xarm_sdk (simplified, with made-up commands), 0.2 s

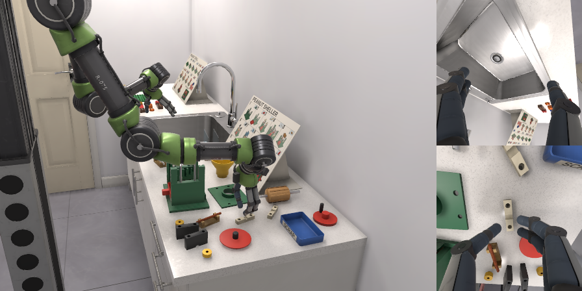R 560 -249 55, 1 -3 -100, 24 -97 3, 26, tips 0 -22 146, 12 21 147, -12 21 147. L 433 519 149, 32 27 -91, -76 65 -7, 126, tips 0 75 145, 12 -74 147, -12 -74 147. Base. Camera 124 -1182 709, 31 86 -39, 94 -33 3
right.set_servo_cartesian([559.7, -248.7, 54.6, 178.2, -0.1, 13.9])
right.set_gripper_position(174)
right.move_thumb(0.0, -22.1, 145.5)
right.move_index(11.5, 21.1, 146.7)
right.move_middle(-11.5, 20.6, 146.6)
left.set_servo_cartesian([433.0, 518.9, 149.5, -175.5, 24.4, -128.5])
left.set_gripper_position(850)
left.move_thumb(0.0, 75.2, 145.4)
left.move_index(11.5, -74.1, 146.5)
left.move_middle(-11.5, -74.1, 146.5)
base.move(0.0, 0.0, 0.0)

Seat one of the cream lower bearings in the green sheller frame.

right.set_servo_cartesian([558.7, -249.4, 33.9, 178.2, 0.0, 13.4])
right.set_gripper_position(178)
right.move_thumb(0.0, -22.4, 145.6)
right.move_index(11.5, 21.4, 147.0)
right.move_middle(-11.5, 21.1, 146.8)
left.set_servo_cartesian([432.9, 518.9, 149.6, -175.5, 24.4, -128.5])
base.move(0.1, 0.0, 0.0)
